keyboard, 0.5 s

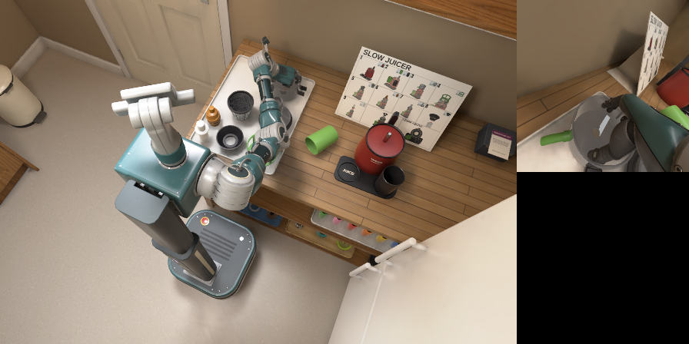R 109 1281 967, 0 97 24, 100 1 -2, 86, tips 14 2 125, 24 103 125, 7 101 126, -9 40 66, -21 39 60. Base. Camera 2151, 0 92 39, 100 0 0

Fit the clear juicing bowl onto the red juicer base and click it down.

> z10 thumb -3 -6 -4 middle -1 2 -1
